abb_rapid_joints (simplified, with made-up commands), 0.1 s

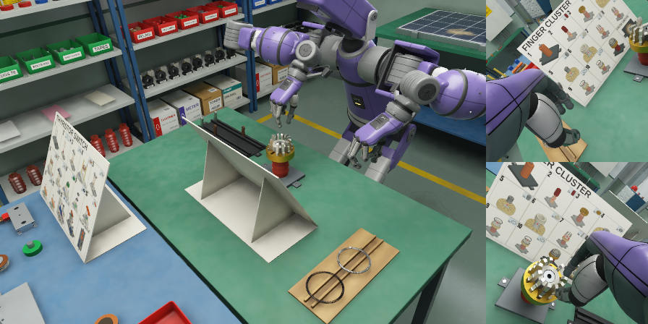R joints 142 25 -90 130 71 -98 107, 429 -6 194, 5 -1 -100, 100 -7 5, 10, tips 15 29 124, 16 65 125, 7 42 70, -10 41 63. L joints 149 89 -97 124 94 -69 12, 440 306 203, 1 0 -100, -90 43 -1, 33, tips 15 -22 124, 24 -71 125, 6 -71 125, -10 -40 66. Torso joints 338. Base. Camera 1175 740 794, -49 -65 -58, -76 64 -7
T_ROB_R: MoveAbsJ [141.8,24.9,-89.9,130.3,71.0,-98.1,107.2], v10, fine, tool0;
T_ROB_R: g_MoveTo 9.8;
T_ROB_R: Set_thumb [14.8,28.9,124.1];
T_ROB_R: Set_index [15.6,65.1,125.3];
T_ROB_R: Set_middle [7.0,42.2,69.9];
T_ROB_R: Set_ring [-9.7,40.9,62.9];
T_ROB_L: MoveAbsJ [148.9,89.4,-96.8,124.3,94.2,-69.3,11.6], v10, fine, tool0;
T_ROB_L: g_MoveTo 33.5;
T_ROB_L: Set_thumb [15.1,-22.4,124.2];
T_ROB_L: Set_index [23.9,-70.8,125.5];
T_ROB_L: Set_middle [5.8,-71.1,124.8];
T_ROB_L: Set_ring [-10.2,-39.8,66.1];
Set_torso [338.4];
Set_base [0.0,0.0,0.0];

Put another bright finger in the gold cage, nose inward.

T_ROB_R: MoveAbsJ [144.3,32.6,-90.3,132.6,74.9,-101.6,110.4], v400, fine, tool0;
T_ROB_R: Set_thumb [14.9,29.0,124.2];
T_ROB_R: Set_index [15.6,64.6,125.3];
T_ROB_R: Set_middle [6.0,42.2,72.1];
T_ROB_R: Set_ring [-9.7,40.5,64.9];
T_ROB_L: MoveAbsJ [149.0,89.3,-96.7,124.2,94.3,-69.4,11.7], v10, fine, tool0;
T_ROB_L: g_MoveTo 33.6;
T_ROB_L: Set_thumb [15.0,-22.5,124.2];
T_ROB_L: Set_index [23.9,-71.3,125.5];
T_ROB_L: Set_middle [5.9,-71.5,124.9];
T_ROB_L: Set_ring [-10.3,-39.8,66.2];
Set_torso [337.6];
Set_base [0.0,0.1,0.0];
